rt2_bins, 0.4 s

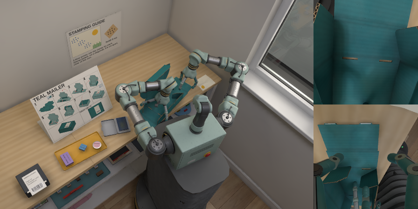R 445 -233 922, -5 19 -98, -99 8 7, 100, tips 0 -58 147, 50 29 147, -50 29 147. L 368 11 866, 0 22 -98, 46 87 20, 142, tips 0 109 127, 94 -54 130, -96 -55 128. Base. Camera -522 665 2360, 49 -36 -79, -46 -88 11

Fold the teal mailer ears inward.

0 121 144 133 124 124 126 76 128 128 128 128 128 128 128 128 128 128 128 128 128 128 128 0 128 128 128 129 128 127 128 128 128 128 128 128
